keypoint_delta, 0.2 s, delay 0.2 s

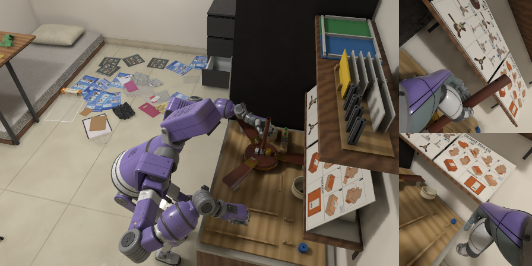R 144 1120 629, 21 98 1, 98 -21 3, 20, tips 15 22 124, 15 71 125, 6 43 74, -10 40 66. L 333 1174 1168, 5 1 -100, -100 0 -5, 17, tips 15 -29 124, 24 -61 125, 6 -61 125, -11 -43 56. Base. Camera 2181, -1 71 71, 100 1 0

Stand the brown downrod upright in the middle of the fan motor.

R500500500504499500496501500t500500500i500500500m500500500r500500500 L500527500515500501485500499t502483495i499508497m499508496r500500500 B500500500
